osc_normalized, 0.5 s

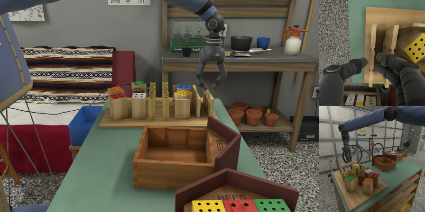R 956 136 965, -1 0 -100, -100 2 1, 20, tips 0 -22 176, 15 20 178, -15 20 178. Base. Camera 719 -958 1319, 1 92 -38, 100 -1 0

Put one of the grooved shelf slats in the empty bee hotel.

[0.008, 0.010, -0.158, 0.000, -0.008, 0.007, 0.74, 0.000, 0.000, 0.000, 0.000, 0.000, 0.000, 0.000, 0.000, 0.000, 0.000, 0.000, 0.000]
